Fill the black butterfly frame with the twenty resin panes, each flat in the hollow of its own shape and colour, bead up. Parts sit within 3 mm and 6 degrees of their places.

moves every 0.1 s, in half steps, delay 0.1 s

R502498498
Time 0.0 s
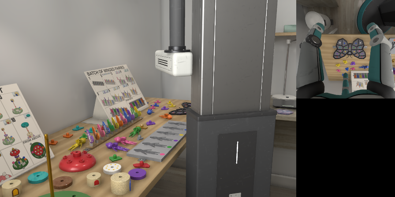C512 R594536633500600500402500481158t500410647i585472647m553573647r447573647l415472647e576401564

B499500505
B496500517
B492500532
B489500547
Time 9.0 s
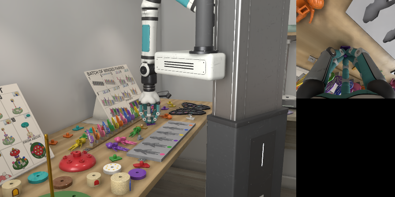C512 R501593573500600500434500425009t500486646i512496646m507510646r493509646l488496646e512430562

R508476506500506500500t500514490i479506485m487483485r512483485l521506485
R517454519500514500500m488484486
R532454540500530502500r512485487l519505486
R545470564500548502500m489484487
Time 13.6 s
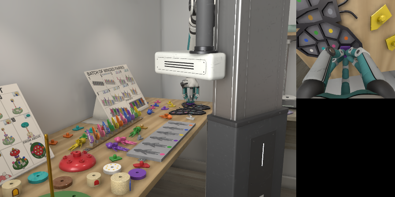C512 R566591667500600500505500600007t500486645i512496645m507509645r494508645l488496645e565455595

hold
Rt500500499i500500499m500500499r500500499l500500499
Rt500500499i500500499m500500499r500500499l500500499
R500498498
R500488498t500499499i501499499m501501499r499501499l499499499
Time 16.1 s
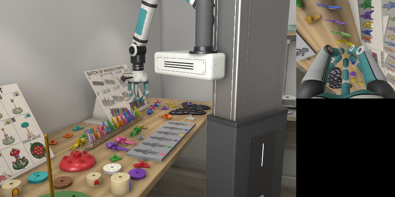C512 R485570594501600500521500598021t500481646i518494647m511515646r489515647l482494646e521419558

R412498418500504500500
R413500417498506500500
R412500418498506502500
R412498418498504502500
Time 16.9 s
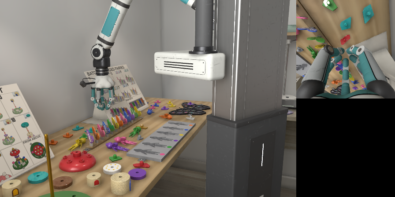C512 R445571558500600500529500596021t500481646i518494647m511515646r489515647l482494646e501424537

R471514472
R487510487
R499504494500502502500
hold
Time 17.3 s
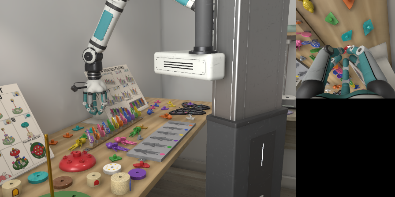C512 R439574553500600500530500595021t500481646i518494647m511515646r489515647l482494646e496428534

hold
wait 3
R504496501
R507496503
R504498501
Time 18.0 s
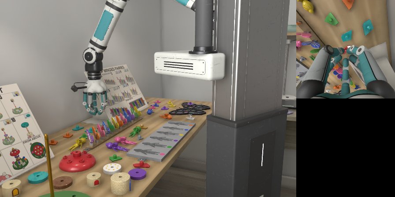C512 R440574553500600500530500595021t500481646i518494647m511515646r489515647l482494646e496428534

hold
hold
hold
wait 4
R490520494500506500500
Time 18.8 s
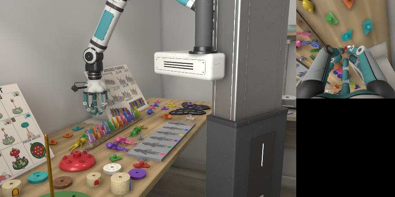C512 R440574553500600500530500595021t500481646i518494647m511515646r489515647l482494646e496428534

R479540488500514500500
R474542485500518500500
R474532485500518500500
R481520490500514502500
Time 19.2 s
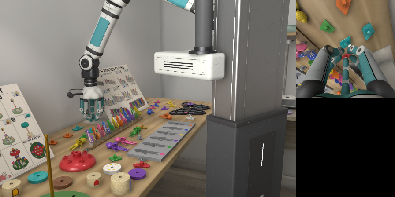C512 R435582550501600500540500592021t500481646i518494647m511515646r489515647l482494646e491434533

R490510494500508502500
R500504498
R502500500
hold
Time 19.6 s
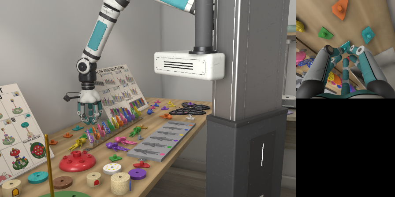C512 R433585549500600500545500589021t500481646i518494647m511515646r489515647l482494646e489438533

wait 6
R502512500
R502526498500498500500
R502530498
R504528499t500501500i498501500m499499500r501499500l501501500
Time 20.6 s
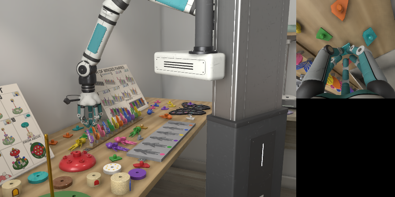C512 R433589549500600500544500590021t500481646i518494647m511515646r489515647l482494646e488441533

R504520499t500505500i495502500m497497500r503496500l504502500
R502510500
R502502500t500505500i495502500m497496500r503496500l504501500
Rt500504500i496501500m498496500r502497500l504501500
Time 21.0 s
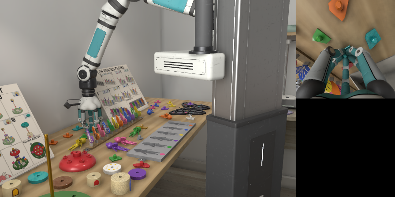C512 R432593549500600500544500590014t500485647i513496647m509513646r492512647l485495646e486444534

Rt500501499i499500499m500499499r501498499l501500499
Rt500506496i490503494m495493495r506491494l509503495
R502496500t500512492i482506488m490487489r511485488l517505489
R502470500t500516491i478507485m488484487r513482485l521507486
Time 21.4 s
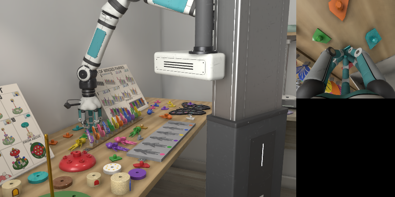C512 R433593549500600500544500590009t500487646i512496646m507510645r493510646l487496646e486444534

R504442501t500515491i479507485r513482485l520507486
R512432506500496500500r512481485
R525434511500490500500l520506486
R547436524500482500500t500514491
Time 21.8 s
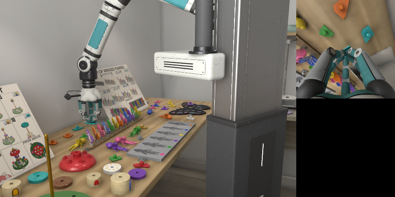C512 R434581550500600500542500591007t500488646i511497646m507509644r494510646l488497645e490437533

R570440537500472500500
R589460547500464500500
R603484555500458498500
R607496558500456498500
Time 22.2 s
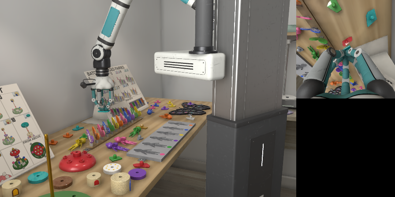C512 R450571559499600500520500598007t500488645i511497646m507509644r494510646l488496645e501423536

R609498557500454500500
R609498557500454500500
R609498557502454498500
R609498557502454498500
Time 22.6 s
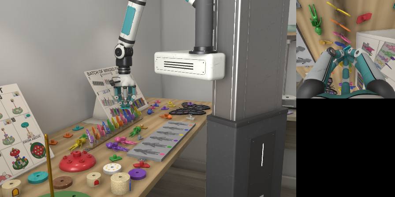C512 R474571572499600499485500599007t500488645i511497646m507509644r494510646l488496645e511418545

R609500557502454500500
R607498558502456500500
R607498558500456498500i479506485m490486489r512481484
R608498560500454498500
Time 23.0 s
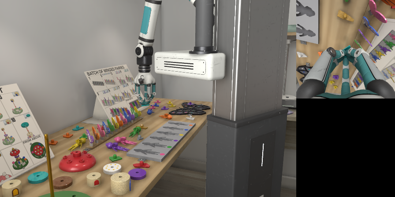C512 R498571584499600500452500588007t500488645i511497646m507509644r494510646l488496645e523414554

R608500560502454500500
R609500557502454500500
R609498557502454498500
R610498559502454498500
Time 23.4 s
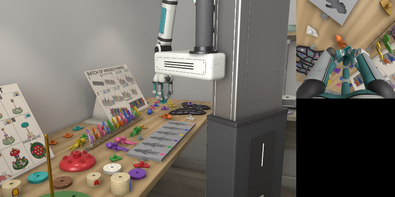C512 R522571597499600499425500566007t500488645i511497646m507509644r494510645l488496645e537414563

R608500560502454498500
R608500560502456498500
R606502558502456498500
R591520549500462498500
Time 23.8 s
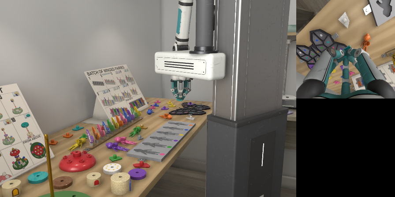C512 R546571610499600500407500537007t500488645i511497646m507509644r494510645l488496645e552415569

R570540537500470498500
R543552525502480500500
R523556513502490500500
R510552506i478507484m490487490
